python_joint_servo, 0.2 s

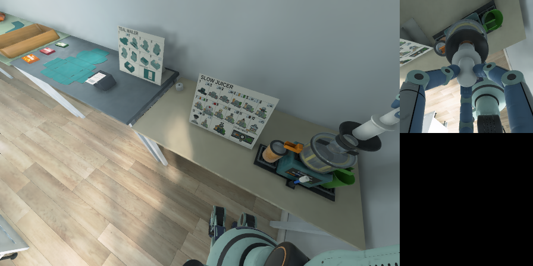R joints 32 2 79 5 91 131, 365 -206 1223, 0 0 -100, -96 -29 0, 21, tips 0 -19 146, 17 9 146, -16 9 146. Torso joints 228. Base. Camera 43 226 1462, 52 12 -85, 23 -97 0
arm.servo_j([0.560, 0.031, 1.381, 0.085, 1.583, 2.292])
arm.gripper.move(0.021)
arm.move_thumb(0.000, -0.019, 0.146)
arm.move_index(0.017, 0.009, 0.146)
arm.move_middle(-0.016, 0.009, 0.146)
torso.move(0.228)
base.move(0.000, 0.000, 0.000)

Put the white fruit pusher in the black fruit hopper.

arm.servo_j([0.554, 0.021, 1.452, 0.084, 1.519, 2.293])
arm.gripper.move(0.007)
arm.move_thumb(0.000, -0.008, 0.141)
arm.move_index(0.002, 0.001, 0.138)
arm.move_middle(0.000, 0.001, 0.137)
